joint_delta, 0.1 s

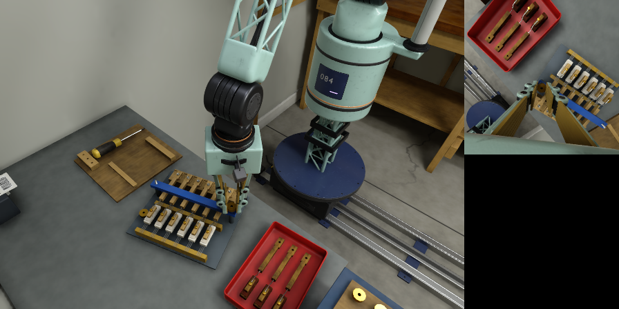R joints -7 51 98 -1 31 -37, 835 100 94, 0 -1 -100, 70 -71 0, 23. Torso joints 148. Base. Camera 1207 422 785, -53 -46 -72, -66 75 1

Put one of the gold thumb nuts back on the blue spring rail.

R501500502506495694491 B500500500
